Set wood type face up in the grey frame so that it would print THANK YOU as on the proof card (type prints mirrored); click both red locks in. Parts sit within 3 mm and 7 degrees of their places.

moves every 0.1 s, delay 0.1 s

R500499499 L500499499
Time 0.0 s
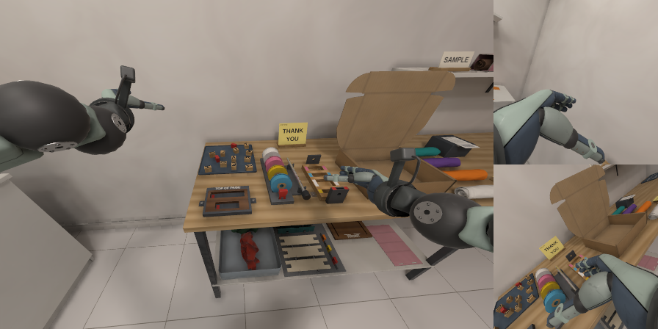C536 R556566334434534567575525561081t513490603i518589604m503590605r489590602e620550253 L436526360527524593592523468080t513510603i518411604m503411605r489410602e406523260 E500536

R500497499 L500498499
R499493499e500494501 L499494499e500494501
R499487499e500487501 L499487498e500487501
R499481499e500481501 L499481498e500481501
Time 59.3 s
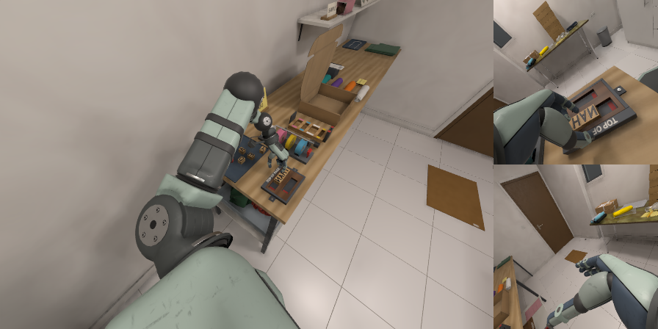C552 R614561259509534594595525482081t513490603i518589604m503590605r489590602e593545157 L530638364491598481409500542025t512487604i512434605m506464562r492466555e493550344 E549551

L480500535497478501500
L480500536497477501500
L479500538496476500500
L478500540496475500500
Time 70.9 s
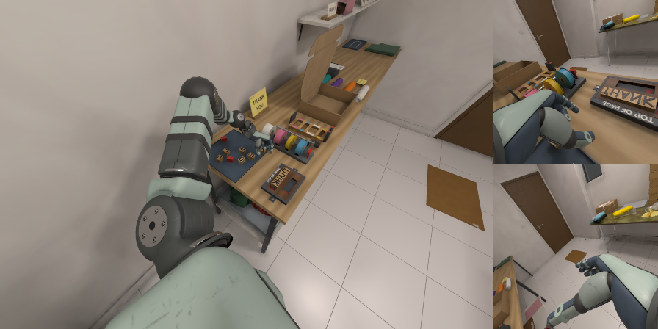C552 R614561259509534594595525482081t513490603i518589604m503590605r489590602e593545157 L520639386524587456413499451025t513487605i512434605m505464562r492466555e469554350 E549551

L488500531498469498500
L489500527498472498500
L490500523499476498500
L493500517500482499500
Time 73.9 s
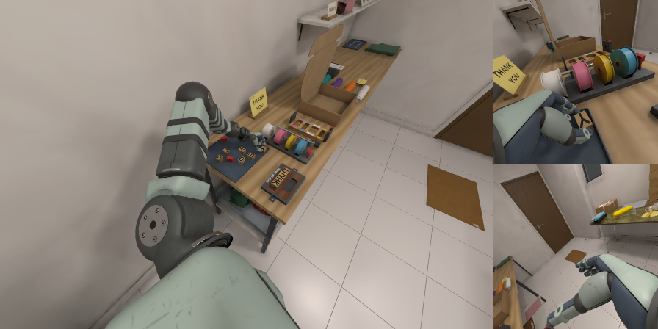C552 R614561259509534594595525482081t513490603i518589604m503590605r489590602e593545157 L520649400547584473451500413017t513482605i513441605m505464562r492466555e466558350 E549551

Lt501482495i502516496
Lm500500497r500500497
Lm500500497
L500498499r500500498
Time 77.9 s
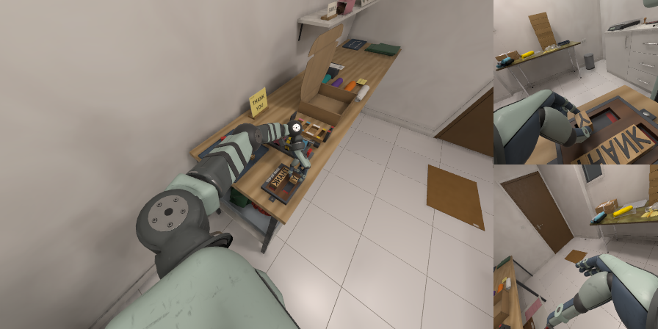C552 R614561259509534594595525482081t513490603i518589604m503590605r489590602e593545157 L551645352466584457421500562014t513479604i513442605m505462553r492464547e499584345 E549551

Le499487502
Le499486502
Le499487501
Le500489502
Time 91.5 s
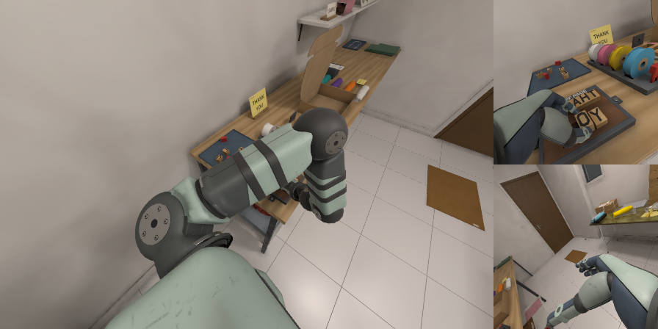C552 R614562259509534594595525482081t513490603i518589604m503590605r489590602e593545158 L546648347534583544579500439015t513480604i513443605m505462553r492464547e531551311 E549551

hold
hold
hold
Lt500491498i501507498
L499499501t500501500i500501500
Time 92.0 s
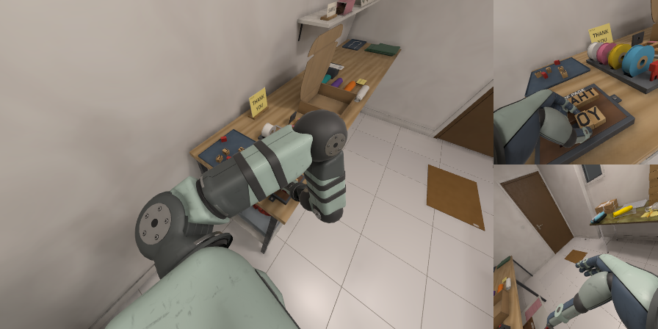C552 R614562259509534594595525482081t513490603i518589604m503590605r489590602e593545158 L547648347534583544579500439015t513480604i513443605m505462553r492464547e531551311 E549551

Li500499500
hold
Lt501500500i500499500
Lt500501500i500499500
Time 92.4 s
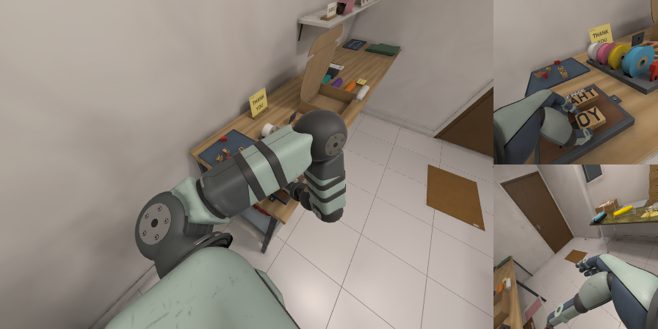C552 R614561259509534594595525482081t513490603i518589604m503590605r489590602e593545158 L547648347534583544579500439018t513482604i513441605m505462553r492464547e531551311 E549551

Lt500503500i500497500
L499499500t500501500i500499500
L499492500t500504500i500496500m500500501r500500501
L498485501i500496500m500501505r500501504
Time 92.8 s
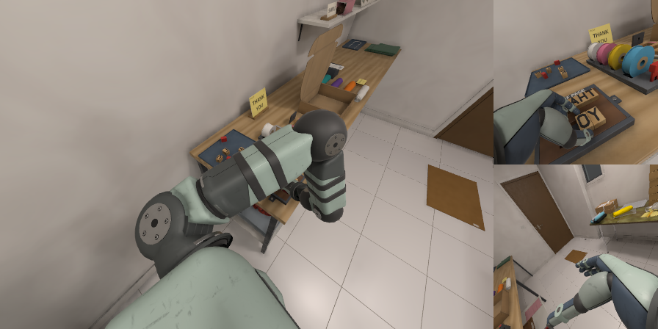C552 R614561259509534594595525482081t513490603i518589604m503590605r489590602e593545158 L547648347534583544579500439021t513484604i513439605m505462553r492464547e531550310 E549551

L491479503500503500500i500496500m500502506
L484479506499506500500i500497500m500501506r500501505
L476486511499510500500m500500505r500501505
L469494514500512500500t499500500
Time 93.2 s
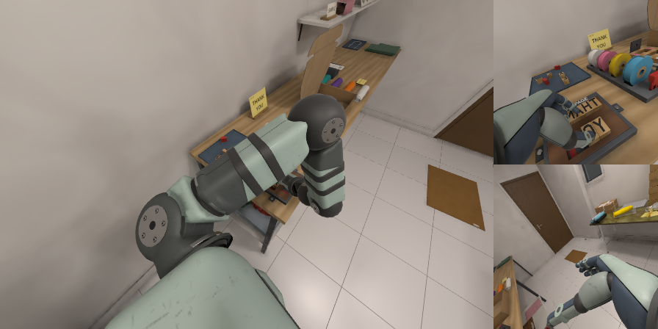C552 R614562259509534594595525482081t513490603i518589604m503590605r489590602e593545158 L543640349536584541575500434025t513487604i513435605m505464559r492466552e525541314 E549551

L466499516500514500500
L465500516500514500500m500500501r500500501
L464500516499515500500
L463500516499515500500
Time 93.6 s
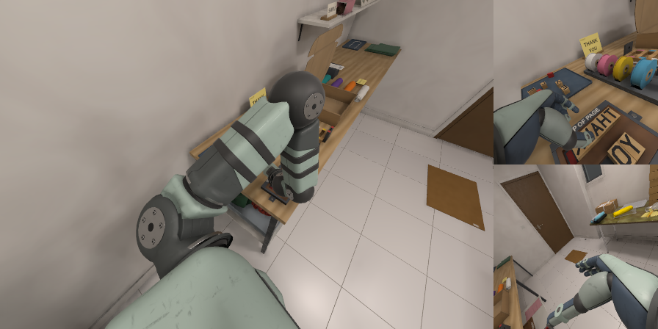C552 R614561259508534594595525482081t513490603i518589604m503590605r489590602e593545158 L529639356543584533560501420025t512487604i513434605m505463562r492466555e516538323 E549551

L462500516500515499500
L463500516500515499500
L468500514500513499500
L474500511500511500500e421493524
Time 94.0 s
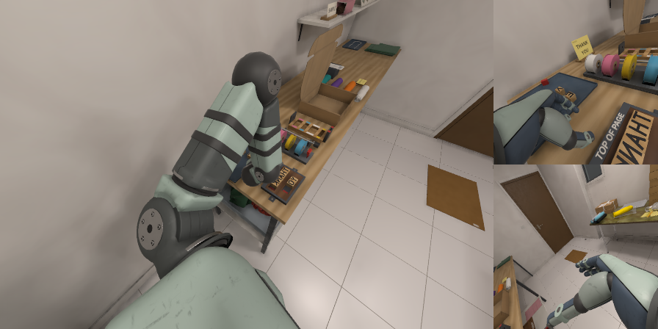C552 R614562259508534594595525482081t513490603i518589604m503590605r489590602e593545157 L514640362550584523542500409025t512487604i513434605m505463562r492466555e491536337 E549551

L478500510500510500500e421495513
L479500509500510500500e421500506
L479500509500511500500e430504500
L478500510500512500500e449504495
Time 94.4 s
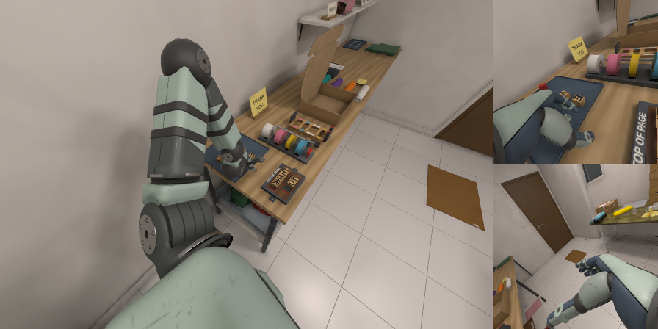C552 R614561259508534594595525482081t513490603i518589604m503590605r489590602e593545157 L504640367552584516529500404025t512487604i513434605m505463562r492466555e459535340 E549551

L476500512500512500500e468501494
L469500516500514500500e484500496
L461499520500517499500e494501499
L455499522501519499500e499505503
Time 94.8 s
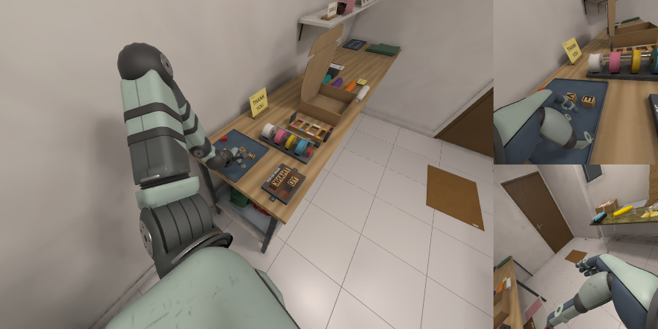C552 R614561259509534594595525482081t513490603i518589604m503590605r489590602e593545158 L493640373554584505510499401025t512487604i513434605m505463562r492466555e451536339 E549551

L454499523501520499500t500499500e496512506
L454499523500520499500
L456499521500519499500
L461500518500517499500
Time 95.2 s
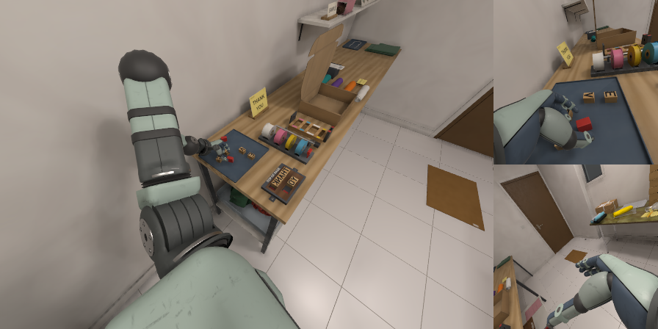C552 R614561259509534594595525482081t513490603i518589604m503590605r489590602e593545157 L473639382553584489481500402025t512486604i513434605m505463562r492466555e446542340 E549551

L468500515500514500500
L477500510500510500500
L486499506500506500500
L494499503
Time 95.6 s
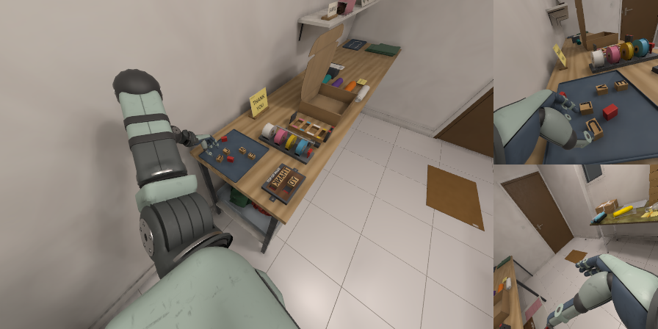C552 R615561259509534594595525482081t513490603i518589604m503590605r489590602e594545157 L461640387551584479463499407025t512486604i513434605m505463562r492466555e439549341 E549551

L498499500
L500499499501500500500
hold
hold
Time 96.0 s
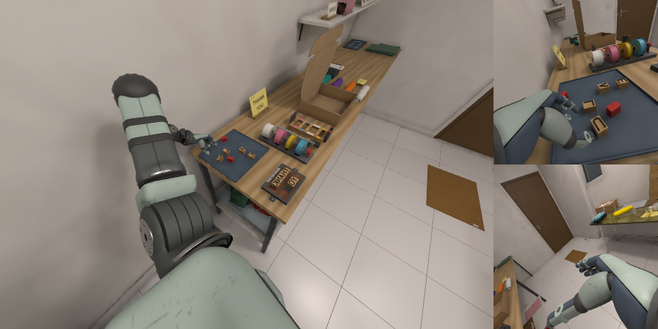C552 R615561259509534594595525482081t513490603i518589604m503590605r489590602e594545157 L460640388550584479461500408025t512486604i513434605m505463562r492466555e439550341 E549551

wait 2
L500499498
L501498497
hold
L500499499
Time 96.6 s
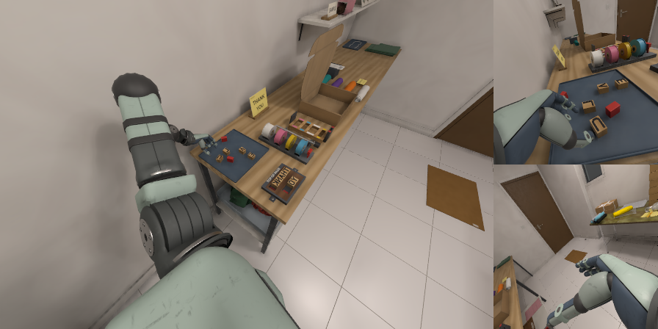C552 R615561259509534594595525482081t513490603i518589604m503590605r489590602e594545157 L460639388550584479461500408025t512486604i513434605m505463562r492466555e439549341 E549551

hold
hold
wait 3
L504503497
L509507494
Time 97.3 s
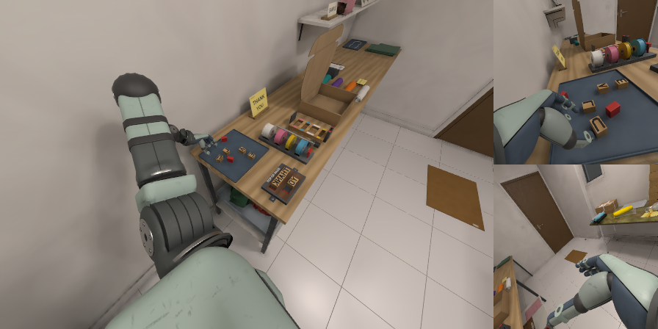C552 R615561259509534594595525482081t513490603i518589604m503590605r489590602e594545157 L461640388550584479461500408025t512486604i513434605m505463562r492466555e439549341 E549551

L513512492500501500500
L514515492t500499500i500501500
L509516495t500495500i500505500
L504513497t500492500i500508500
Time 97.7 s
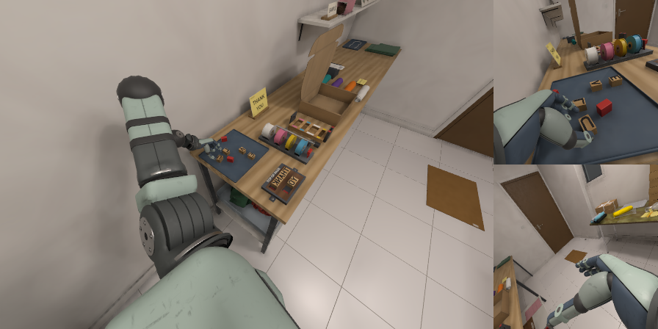C552 R615561259509534594595525482081t513490603i518589604m503590605r489590602e593545157 L466646385550584479461500408023t513485604i513436605m505463562r492466555e440552342 E549551

L500507499i500508500
Li500504500
Lt501490498i501509498m500500498r500500498
Lt501484496i502515496m500500497
Lr500500497
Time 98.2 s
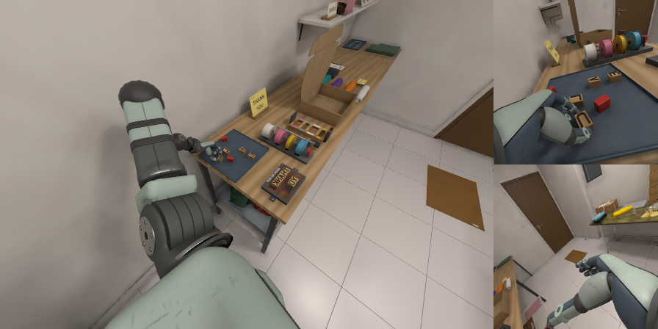C552 R614561259509534594595525482081t513490603i518589604m503590605r489590602e594545157 L466648385550584479461500408014t513479604i513441605m505463560r492466554e439554343 E549551

Lt501483495i502517495m500500497
L500498499m500500497r500500498
L500491499r500500498
L501484498500501500500m500500497r500500498
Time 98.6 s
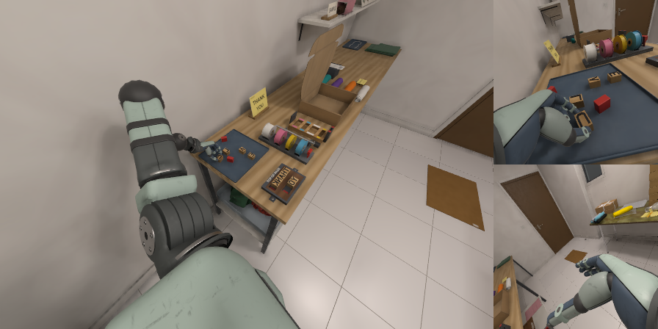C552 R615561259509534594595525482081t513490603i518589604m503590605r489590602e594545157 L466647385550584479461500408013t513479604i512442605m505463557r492466551e440553342 E549551

L506477496500504500500
L513475493500509500500m500500498r500500498
L524483487500516500500m500500498r500499498
L532493483500521500500
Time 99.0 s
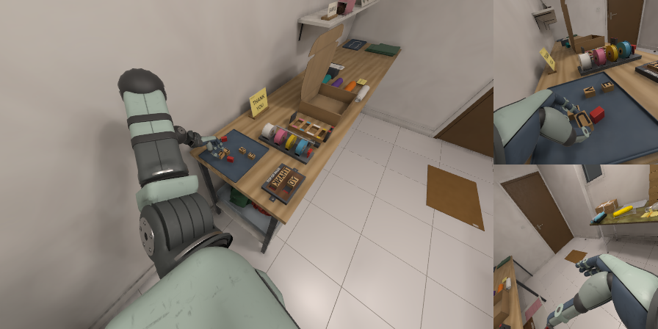C552 R615561259509534594595525482081t513490603i518589604m503590605r489590602e594545158 L472639382547584472449500414013t513479604i512442605m505463554r492466549e445546342 E549551

L536498481500524499500
L537499481500525499500m500499499r500499499
L538499481500526500500
L539498480500526500500
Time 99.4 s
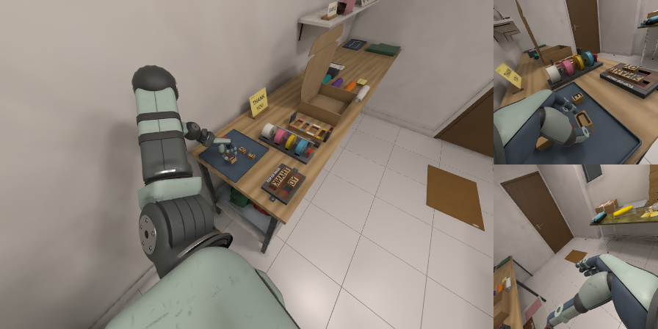C552 R615561259509534594595525482081t513490603i518589604m503590605r489590602e594545157 L487639374534584457422500438014t513479604i512442605m505463553r492465548e452547345 E549551

L541498479500527499500
L542499478500527499500
L542499477500528500500
L543498477500529500500
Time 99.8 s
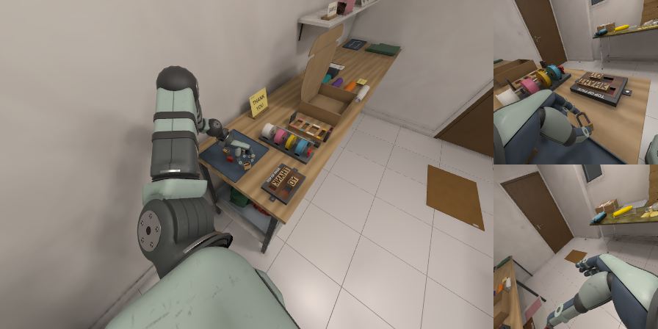C552 R614561259509534594595525482081t513490603i518589604m503590605r489590602e593545157 L504639365514584447404500474014t513479604i512442605m505462553r492465548e464548347 E549551

L545498476500529500500
L546499475500530499500
L547499475500530499500
L547499475500530499500
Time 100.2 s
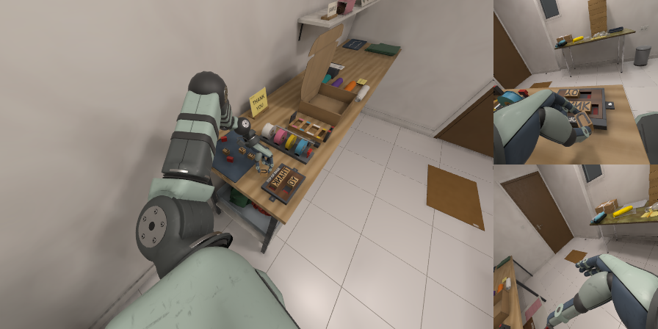C552 R614561259509534594595525482081t513490603i518589604m503590605r489590602e593545157 L523639355490584446402500518014t513479604i512442605m505462553r492465548e481553348 E549551

L545499475500530500500
L542500476500528500500
L535503480500523499500
L526507485500517499500
